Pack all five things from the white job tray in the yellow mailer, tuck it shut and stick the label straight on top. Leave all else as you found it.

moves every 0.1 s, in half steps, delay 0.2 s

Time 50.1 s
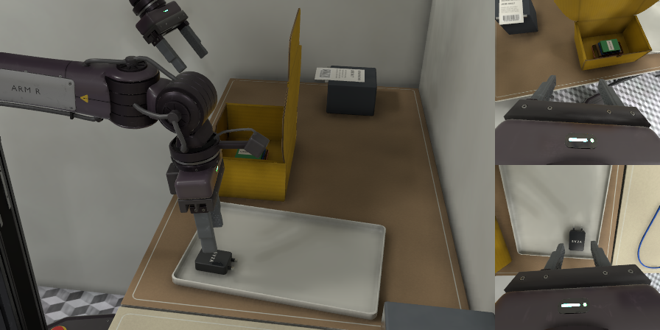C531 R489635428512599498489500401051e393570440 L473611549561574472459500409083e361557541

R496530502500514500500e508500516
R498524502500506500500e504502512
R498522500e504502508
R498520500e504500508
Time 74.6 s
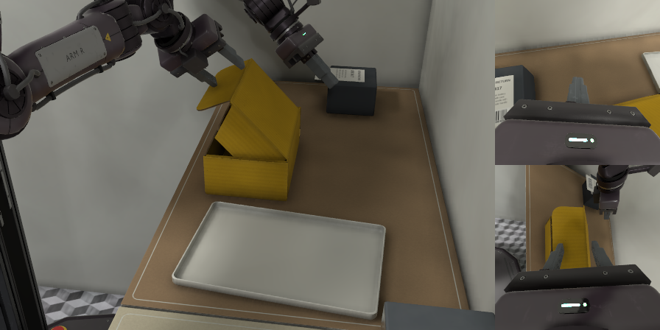C531 R493602509556567549580441488054e428565399 L546618534566567466455498410000e440547597

L470518458510516534500
L470518456510516532500
L468518458510516532500
L468518460510516532500
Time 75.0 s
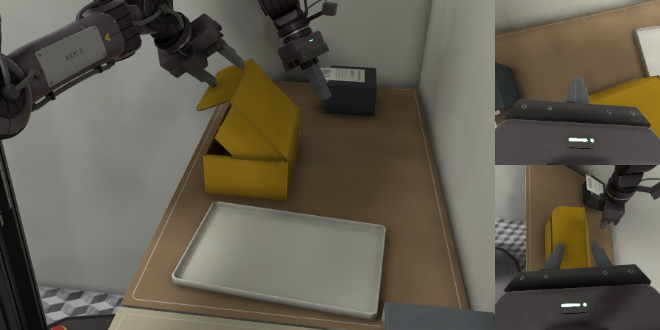C531 R493602509556566549580441488054e428565399 L540622524540584464445491417000e450546591

L468516460510516532500
L468514460510516530500
L474510466508514526500
L478508474506510520500
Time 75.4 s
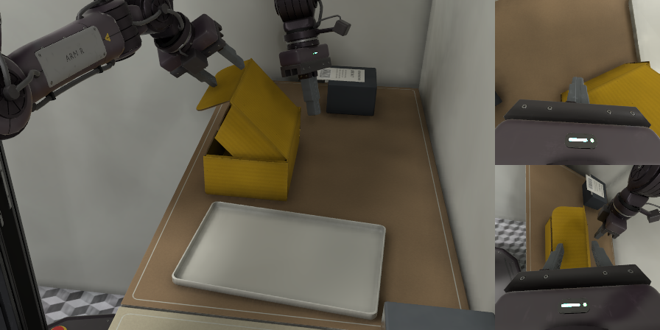C531 R493602509556566549580441487054e428565399 L535626516518593467439484422000e461544578

L486506482504508514500
L490502492502504508500
L494500498
hold
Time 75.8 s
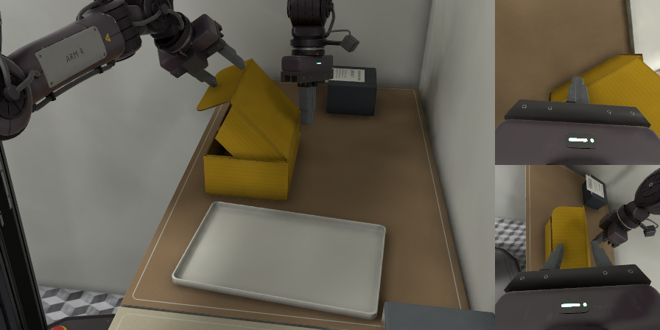C531 R493602509556566549580441487054e428565399 L530628510499596471436477427000e469541566

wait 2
L498498498
L496498498
L496496498
hold
